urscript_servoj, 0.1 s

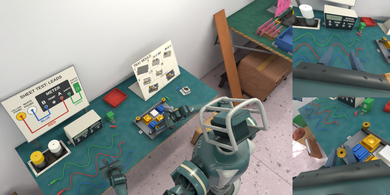R joints 46 37 -60 121 -129 56 12, 432 6 94, 38 67 -64, 87 -49 -1, 28. L joints 100 102 -113 124 -112 26 17, 449 392 140, 79 -22 -57, -26 -97 2, 53. Torso joints 400. Base. Camera -60 649 1362, 44 -46 -77, -69 -72 4
servoj([0.7983, 0.6503, -1.0552, 2.1195, -2.2580, 0.9834, 0.2096]) # right
rq_move(190) # right
servoj([1.7512, 1.7831, -1.9664, 2.1628, -1.9575, 0.4601, 0.3004]) # left
rq_move(131) # left
set_torso([0.400])
set_base([0.000, 0.000, 0.0000])

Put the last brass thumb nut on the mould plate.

servoj([0.8143, 0.5830, -1.0700, 2.0552, -2.2788, 0.9881, 0.2068]) # right
rq_move(254) # right
set_base([0.000, 0.000, 0.0001])
